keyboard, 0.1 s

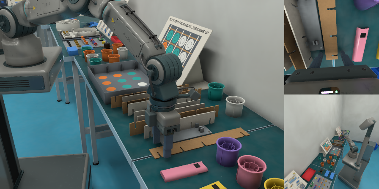R 51 453 627, 0 100 -2, 36 -2 -93, 60. Base. Camera 1236, 0 43 90, 100 1 0

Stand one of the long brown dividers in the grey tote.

> f3
